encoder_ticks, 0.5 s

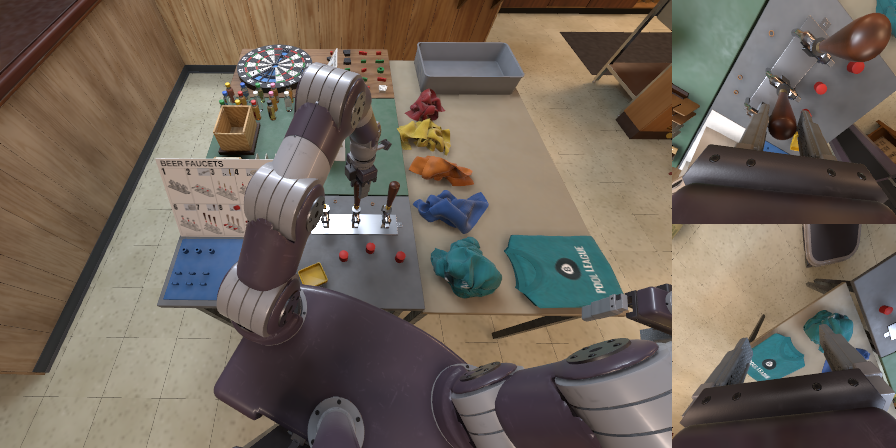R joints 43 17 11 110 0 42 -43, 323 -433 360, 0 0 -100, 0 100 0, 94. L joints -1 46 9 91 0 34 142, 509 183 234, 1 0 -100, -61 -79 0, 41. Torso joints 921. Base. Head 25 60. Camera 4 27 924, 45 21 -87, 42 -91 0
2538,2242,2174,3304,2048,2521,1558,94,2042,2567,2154,3079,2053,2435,3668,41,921,0,0,2048,2332,2732

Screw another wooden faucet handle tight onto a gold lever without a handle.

2539,2241,2174,3304,2048,2521,1557,94,2043,2564,2156,3080,2055,2435,3779,29,921,0,0,2048,2331,2731
